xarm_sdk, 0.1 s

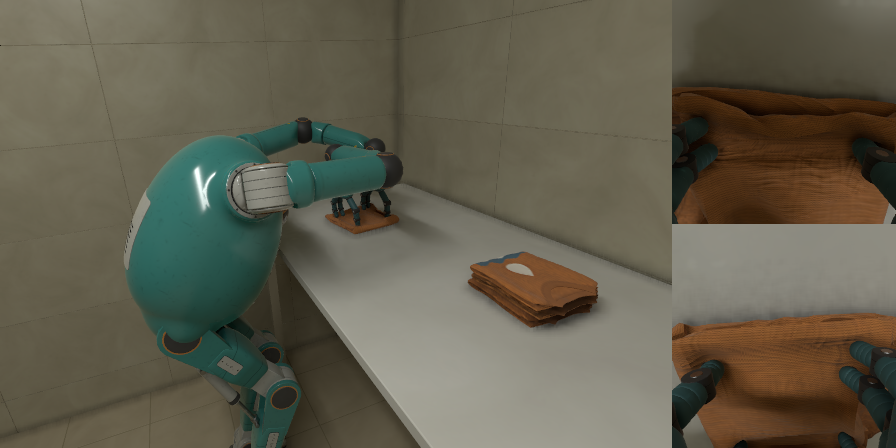R 441 129 31, 18 7 -98, -14 99 4, 99, tips 0 -58 145, 12 61 146, -12 54 147. L 567 151 27, 4 7 -100, 13 -99 -6, 112, tips 0 64 142, 12 -67 143, -12 -62 144. Base. Camera -101 -1062 490, 36 87 -34, 92 -40 -5
right.set_servo_cartesian([441.3, 128.9, 31.1, 177.5, 10.6, -172.3])
right.set_gripper_position(665)
right.move_thumb(0.0, -58.4, 145.2)
right.move_index(11.5, 60.6, 145.6)
right.move_middle(-11.5, 54.1, 147.3)
left.set_servo_cartesian([566.9, 151.2, 27.1, -176.6, -2.8, 7.5])
left.set_gripper_position(755)
left.move_thumb(0.0, 64.2, 142.1)
left.move_index(11.5, -67.5, 143.0)
left.move_middle(-11.5, -62.2, 143.9)
base.move(0.0, 0.0, 0.0)

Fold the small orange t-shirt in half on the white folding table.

right.set_servo_cartesian([440.5, 133.5, 31.1, 177.4, 10.6, -172.3])
right.set_gripper_position(850)
right.move_thumb(0.0, -87.9, 138.1)
right.move_index(11.5, 71.4, 147.2)
right.move_middle(-11.5, 70.0, 147.2)
left.set_servo_cartesian([566.3, 154.7, 27.0, -176.6, -2.8, 7.4])
left.set_gripper_position(850)
left.move_thumb(0.0, 95.7, 132.0)
left.move_index(11.5, -73.9, 146.7)
left.move_middle(-11.5, -95.0, 135.6)
